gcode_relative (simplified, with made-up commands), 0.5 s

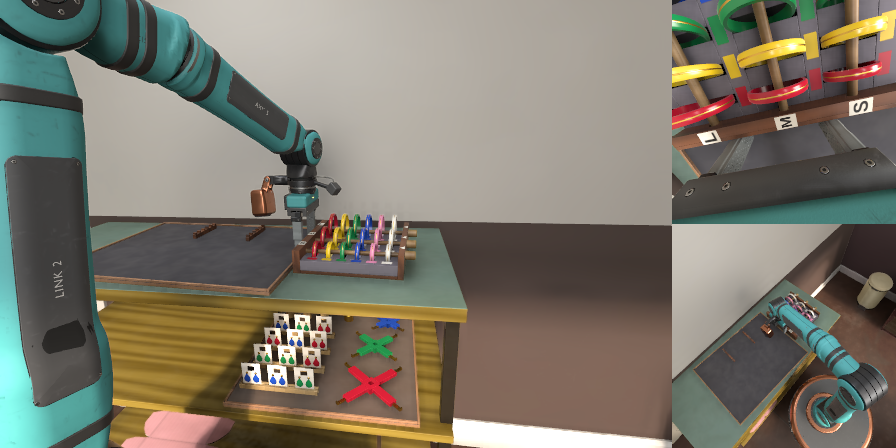R 537 -334 35, 0 0 -100, -93 36 0, 90. Camera -341 -292 314, 95 -13 -27, -14 -99 -3

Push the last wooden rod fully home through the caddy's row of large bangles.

G91 G1 X-9.1 Y-30.1 Z0.5 A0.0 B0.0 C-0.1 S89.6
